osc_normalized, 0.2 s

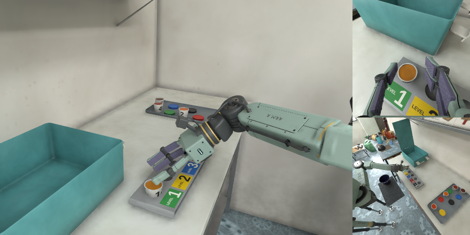R 624 382 84, 51 60 -62, 76 -65 0, 57. Base. Camera 240 787 459, 59 -72 -38, -76 -65 5

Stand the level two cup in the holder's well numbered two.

[0.136, -0.217, 0.064, 0.001, -0.001, -0.090, 0.05, 0.000, 0.000, 0.000]
